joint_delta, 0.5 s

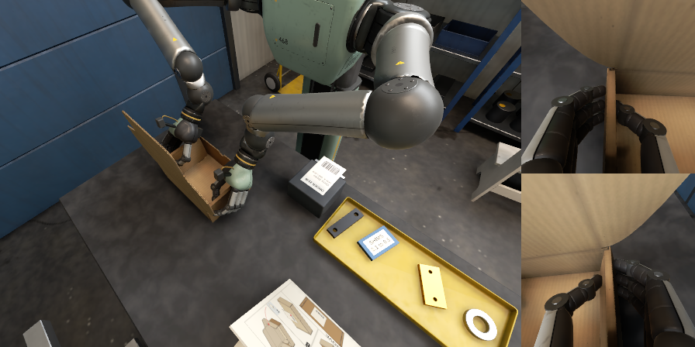R joints 102 33 -118 122 -55 -50 -97, 592 -115 50, 74 7 -67, 0 -99 -10, 15, tips 0 -16 142, 23 15 145, 0 17 145, -23 19 146. L joints 101 28 -117 119 -62 -48 -96, 591 110 39, 72 -2 -69, -3 -100 0, 6, tips 0 13 144, 23 -11 146, 0 -11 146, -23 -11 146. Torso joints 712. Base. Camera 707 421 632, -38 -42 -82, -69 72 -5

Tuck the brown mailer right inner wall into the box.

R496571494518611514415485t500520492i500486495m500484494r500486496 L484490483497510450506494t500494497i500503499m500502499r500502498 B500500500
